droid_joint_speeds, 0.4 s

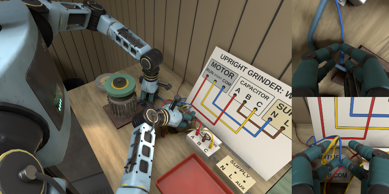R joints 19 15 -63 98 -27 -56 152, 507 39 889, 84 24 -48, 28 -96 1, 29, tips 19 -23 131, 19 22 131, -19 8 127, -19 -9 127. L joints 64 50 -93 106 68 -76 107, 409 195 847, -3 2 -100, -68 -73 0, 0, tips 19 7 131, 19 -8 131, -19 -17 131, -19 17 131. Torso joints 764. Base. Camera 216 -342 1453, 22 66 -72, 95 -33 -2

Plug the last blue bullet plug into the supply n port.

[0.00, 0.00, 0.00, 0.02, 0.01, -0.01, -0.01, 0.74, 0.000, 0.000, 0.000, 0.000, 0.000, 0.000, 0.000, 0.000, 0.000, 0.000, 0.000, 0.000, -0.08, 0.02, -0.04, 0.02, -0.10, 0.08, -0.01, 1.00, 0.000, 0.000, 0.000, 0.000, 0.000, 0.000, 0.000, 0.000, 0.000, 0.000, 0.000, 0.000, 0.000, 0.000, 0.000, 0.000]
